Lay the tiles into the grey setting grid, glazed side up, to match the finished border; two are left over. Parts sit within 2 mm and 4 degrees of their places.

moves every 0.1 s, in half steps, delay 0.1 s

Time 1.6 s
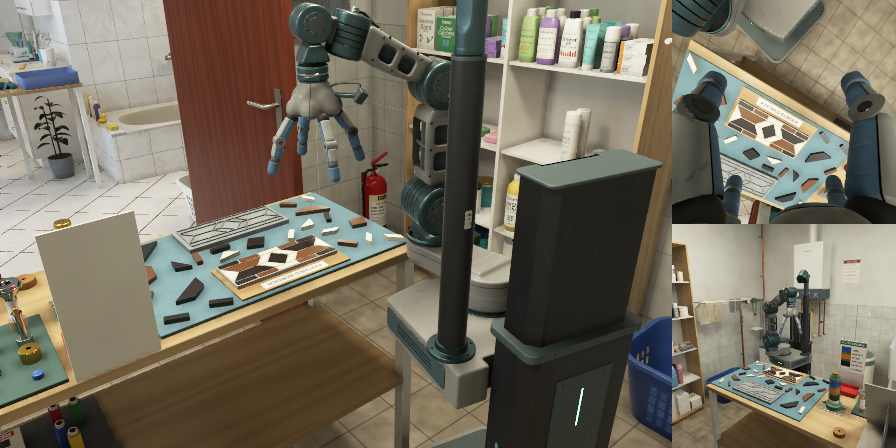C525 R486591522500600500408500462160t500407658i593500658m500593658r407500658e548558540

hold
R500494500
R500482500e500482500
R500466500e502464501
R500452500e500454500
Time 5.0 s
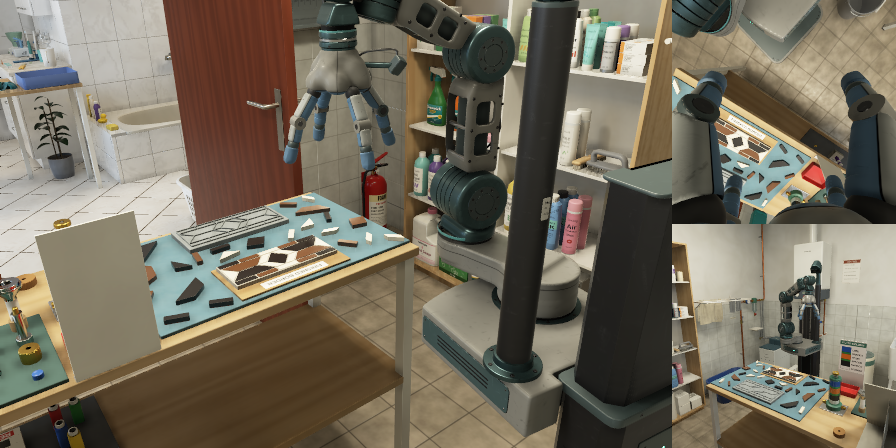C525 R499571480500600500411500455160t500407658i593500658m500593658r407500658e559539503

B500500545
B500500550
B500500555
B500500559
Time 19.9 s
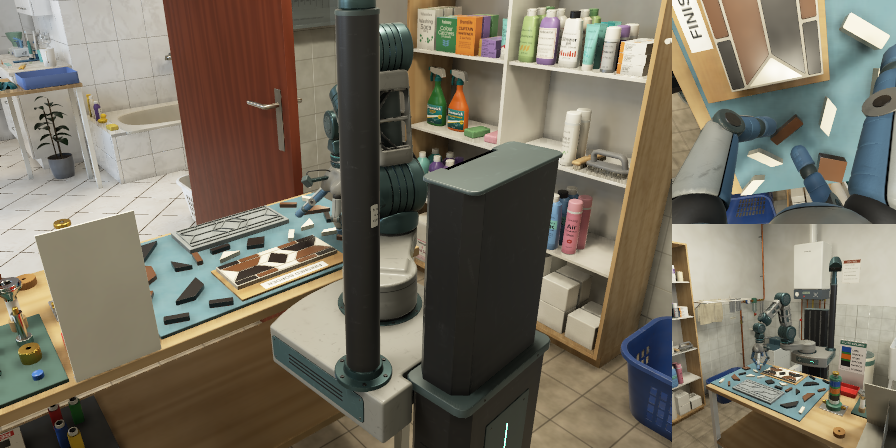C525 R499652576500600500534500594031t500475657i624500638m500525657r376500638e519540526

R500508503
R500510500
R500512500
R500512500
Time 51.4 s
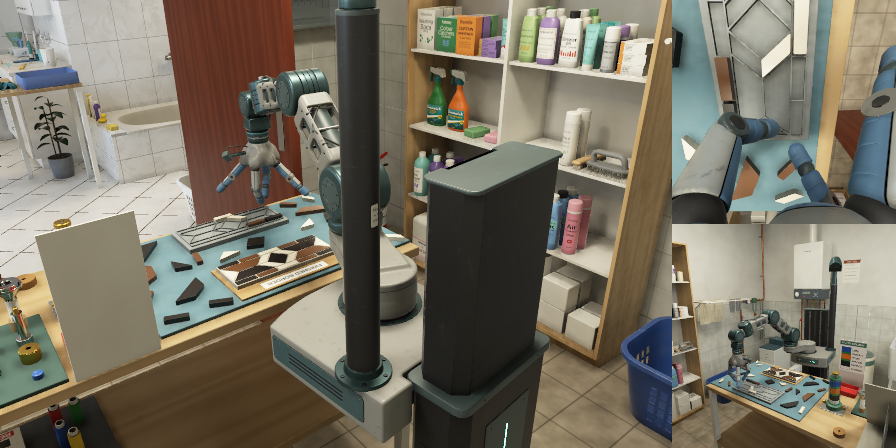C525 R444649623499600500514501599023t500479658i624500639m500521658r376500638e479566562

R557526551501492498500
R540532536501494498500
R524530522501496498500
R510520510
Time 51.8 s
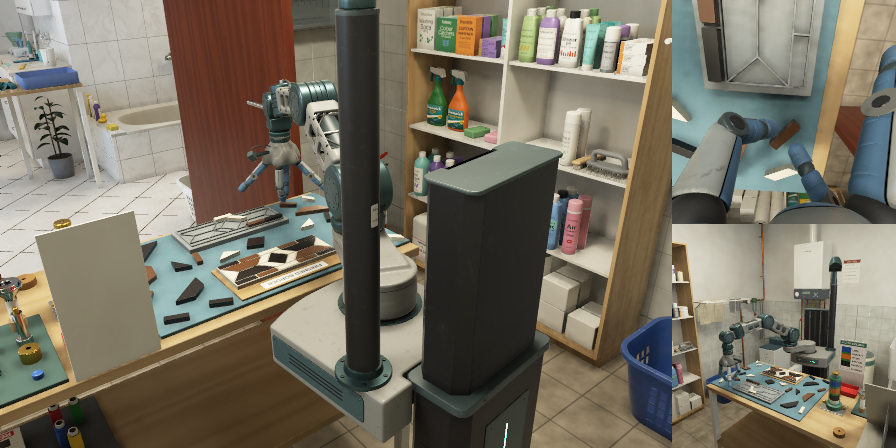C525 R457653634500600499508501600023t500479658i624500639m500521658r376500638e484573569

R503508502
hold
hold
R500508500
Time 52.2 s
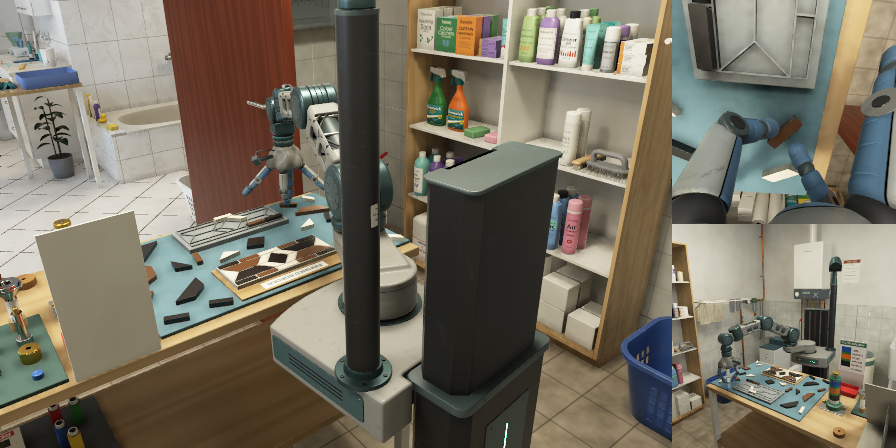C525 R458656635500600500507500600023t500479658i624500639m500521658r376500638e484575570

R500516500t500502499m500498499
R500518500m500499500
R500514500t500506500m500495500
Rt500504500m500495500
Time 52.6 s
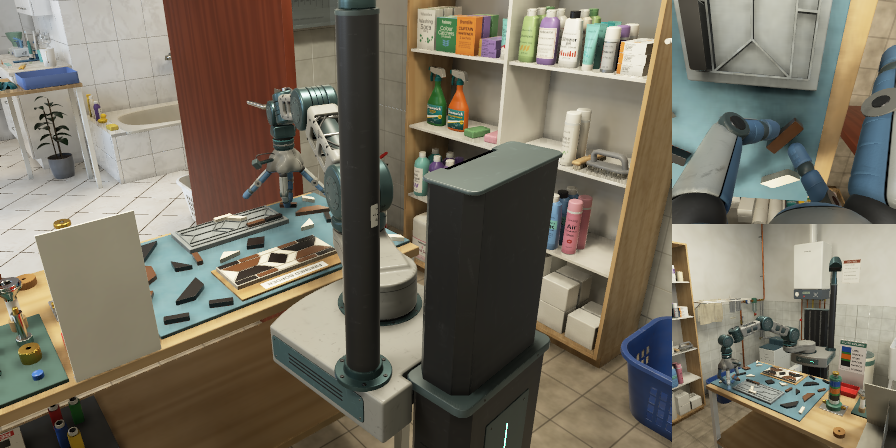C525 R458659635500600500507500600020t500481657i624500639m500520657r376500638e484576570

Rt500505500m500495500
Rt500505500m500495500
Rt500501499m500497498
Rt500501499i499500501m500496498r502500502
Ri497500502r503500503
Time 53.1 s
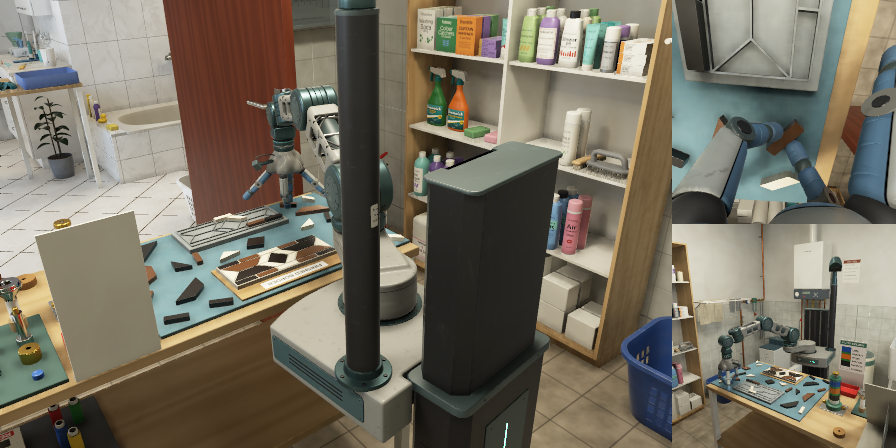C525 R458659635500600500507500600012t500485658i624500639m500516658r376500638e484576571

R500498500t500502499i497500503m500497498
R500492500i496500503r502500502
R500482500i495500504
R498474499500498500500
